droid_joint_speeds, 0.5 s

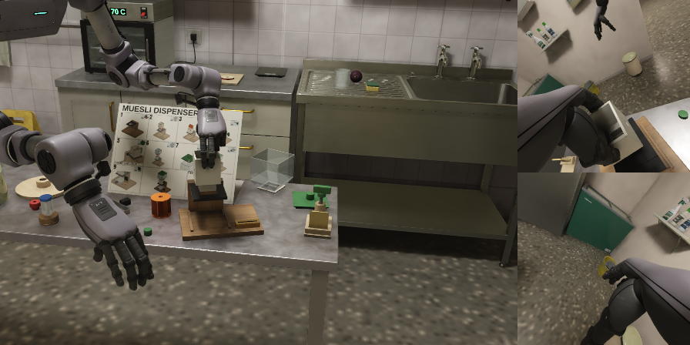R joints 17 -8 85 -8 -66 1, 583 -218 227, 0 0 -100, 100 0 0, 96, tips 15 -12 123, 26 105 124, 5 106 125, -16 106 122, -40 102 103. L joints -14 32 118 51 -69 -34, 380 312 221, 0 1 -100, -68 73 0, 64, tips 15 -9 124, 24 -88 125, 5 -88 125, -12 -43 56, -28 -40 51. Torso joints 657. Base. Camera 1203 -779 756, -47 79 -39, 85 52 3

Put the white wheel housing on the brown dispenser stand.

[0.00, 0.00, 0.00, 0.00, 0.00, 0.00, 0.00, 0.000, 0.000, 0.000, 0.000, 0.000, 0.000, 0.000, 0.000, 0.000, 0.000, 0.000, 0.000, 0.000, 0.000, 0.000, 0.01, -0.06, -0.12, -0.01, 0.04, -0.11, 0.49, 0.000, 0.000, 0.000, 0.000, 0.000, 0.000, 0.000, 0.000, 0.000, 0.000, 0.000, 0.000, 0.000, 0.000, 0.000, 0.000, 0.000, 0.000, 0.000]
